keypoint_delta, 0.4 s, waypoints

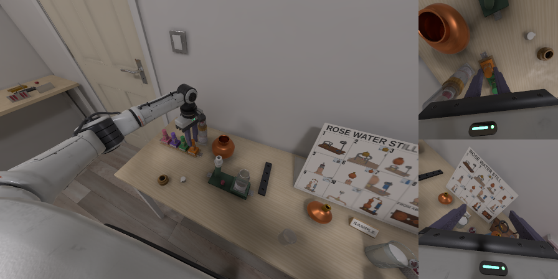R 573 285 -2, 27 55 79, 91 -41 -2, 128. L -84 514 488, 0 100 0, -64 0 -77, 31. Base. Head 20 46. Camera 1342, 0 72 70, 100 0 0

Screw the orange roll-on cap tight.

L500500500508500510493500491 B500500500
